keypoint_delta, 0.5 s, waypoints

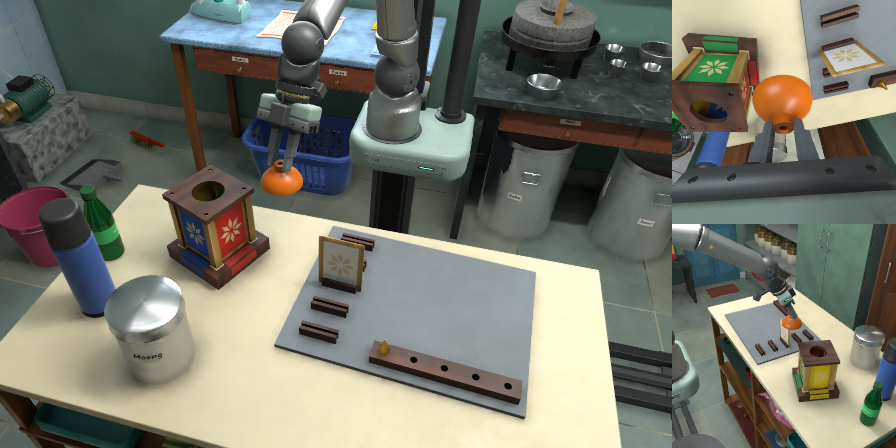R -104 611 844, -21 89 -40, 88 0 -48, 23. Camera 884, 1 67 74, 100 -1 0

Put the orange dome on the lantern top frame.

R391493511492499515466499512
